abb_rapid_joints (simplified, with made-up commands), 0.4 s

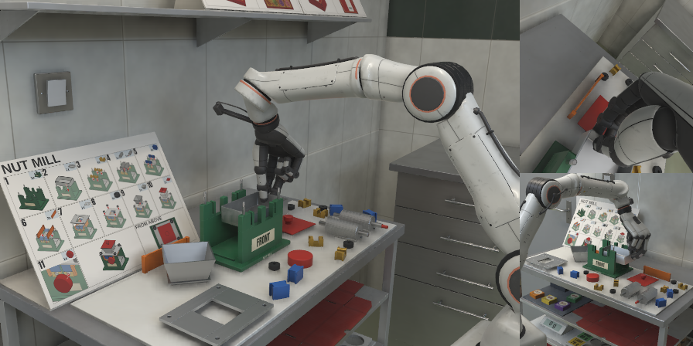R joints -8 29 71 -56 93 61, 717 1 115, -4 16 -99, 24 -96 -17, 0, tips 23 57 177, 34 75 177, 11 74 177, -14 61 79, -31 59 72. Torso joints 408. Base. Camera -190 907 530, 69 -67 -27, -69 -72 2
MoveAbsJ [-7.6,29.3,70.6,-55.8,93.3,61.3], v10, fine, tool0;
g_MoveTo 0.0;
Set_thumb [22.7,56.8,176.8];
Set_index [34.1,75.4,177.5];
Set_middle [10.7,74.2,177.4];
Set_ring [-14.0,61.5,79.2];
Set_little [-31.0,59.2,72.3];
Set_torso [407.9];
Set_base [0.0,0.0,0.0];

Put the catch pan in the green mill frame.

MoveAbsJ [-12.2,30.6,75.2,-54.3,89.8,69.2], v200, fine, tool0;
Set_thumb [24.2,96.7,157.9];
Set_index [30.6,61.4,171.5];
Set_middle [7.3,57.1,167.6];
Set_ring [-14.2,61.9,78.8];
Set_little [-30.4,59.1,72.3];
Set_base [-0.1,-0.3,0.0];
